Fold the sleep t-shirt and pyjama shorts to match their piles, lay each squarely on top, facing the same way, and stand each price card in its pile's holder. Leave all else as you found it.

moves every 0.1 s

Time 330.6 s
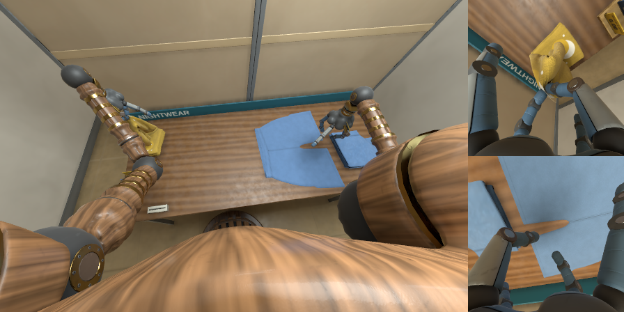C563 R640694388500600500437500578045t500467679i646500657m500532679r354500658e642627283 L354661396496597522509522403000t500512674i616500677m503493673r384500677e413644308

L509476504e510488517
L509482504500499499500e525485523
L512491504e525489517
L514497502500500500500e517496507
L514500499e516501502
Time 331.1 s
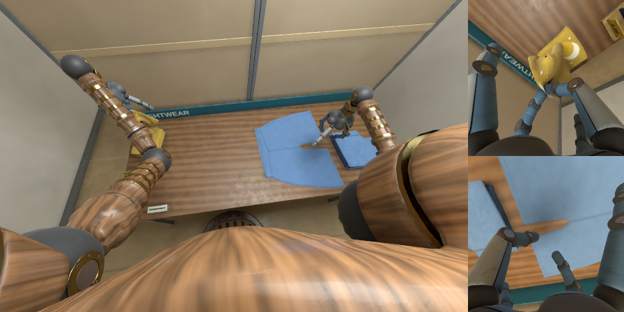C563 R640694388500600500437500578045t500467679i646500657m500532679r354500658e642627283 L361655398497597523509523403000t500512674i616500677m503493673r384500677e422640315

L516500497501499500500e520501502
L519499495e527500503
L522499493e531500503
L525500490500500500500e533500501
L524500489500499500500e533500499
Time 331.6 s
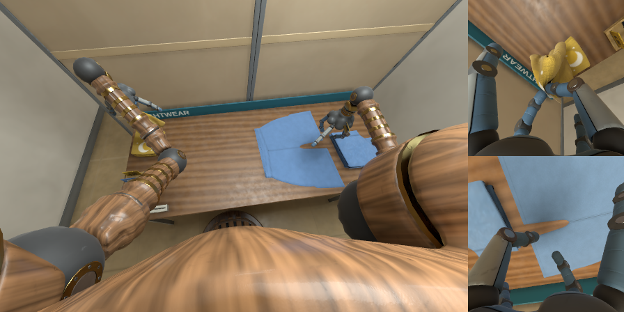C563 R640694388500600500437500578045t500467679i646500657m500532679r354500658e642627283 L373655395497597524510525404000t500512674i616500677m503493673r384500677e437641316

L515500492e521499500
Le507499501
hold
hold
hold
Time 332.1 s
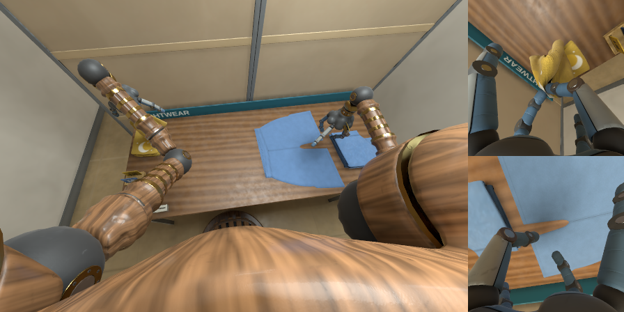C563 R640694388500600500437500578045t500467679i646500657m500532679r354500658e642627283 L376656394496597524511524404000t500512674i616500677m503493673r384500677e442641315

hold
L500498498
L500498499
hold
hold
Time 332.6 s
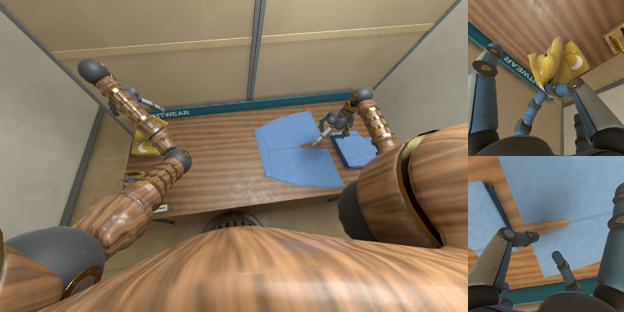C563 R640694388500600500437500578045t500467679i646500657m500532679r354500658e642627283 L376655394496597524511524404000t500512674i616500677m503493673r384500677e442641316

hold
hold
L512499492501500500500e518500499
L524500486e533500496
L530500483501500500500e537501493
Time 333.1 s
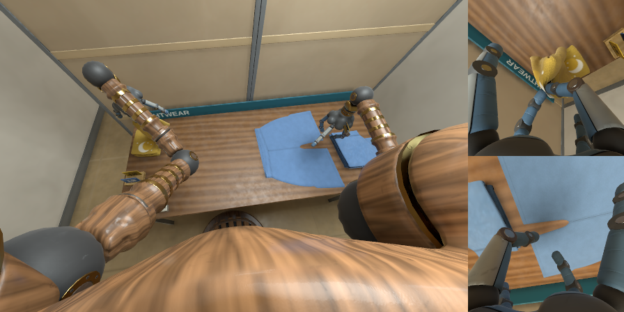C563 R640694388500600500437500578045t500467679i646500657m500532679r354500658e642627283 L383655391496597525511526404000t500512674i616500677m503493673r384500677e450641314

L529499482e535501492
L528500482500499500500e533500490
L527501482e532500489
L526501481e530501488
L525501481500500499500e528501487
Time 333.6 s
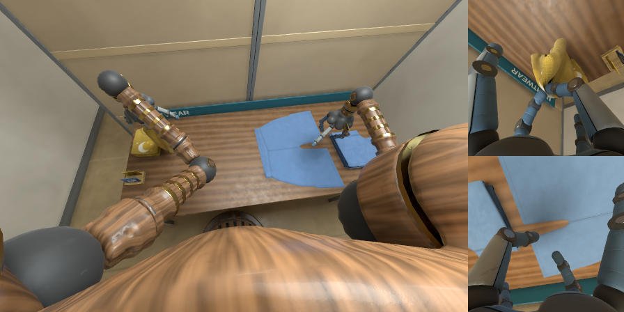C563 R639694388500600500437500578045t500467679i646500657m500532679r354500658e642627284 L398656381496596527512527404000t500512674i616500677m503493673r384500677e467643308

L525500482e526501486
L523501482500500500500e523501485
L521501483e521502486
L519501484500499500500e519501487
L517501485e521497489
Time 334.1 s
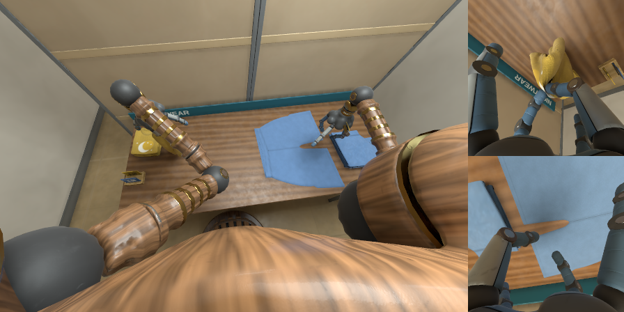C563 R639694388500600500437500578045t500467679i646500657m500532679r354500658e642627284 L410656373495596528513529405000t500512674i616500677m503493673r384500677e480645298

L516501485e524493490
L516502485e526490491
L516502485500500499500e527489491
L515502486e527488490
L515503486e528487490
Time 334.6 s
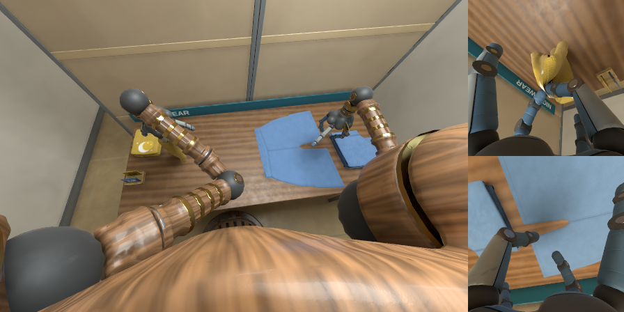C563 R639694388500600500437500578045t500467679i646500657m500532679r354500658e642627284 L419658365496596529513529405000t500512674i616500677m503493673r384500677e494640292

L514504486e528486489
L513504486e527485489
L512504487500499500500e527483489
L512505487e527482490
L512504488e526481490
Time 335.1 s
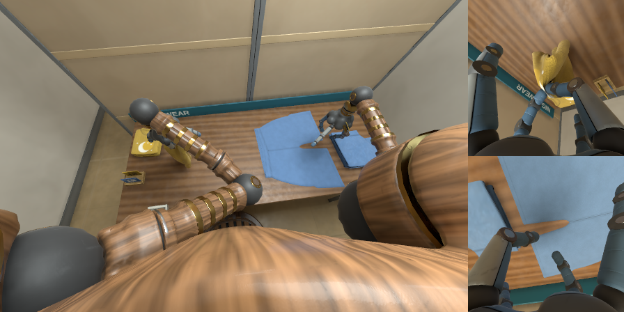C563 R639694388500600500437500578045t500467679i646500657m500532679r354500658e642627284 L427661358496596529514529405000t500512674i616500677m503493673r384500677e509632286

L511504488500500500500e524481490
L510504488e518488488
L510504488e512497484
L509505488e508501483
L508505489e507502484
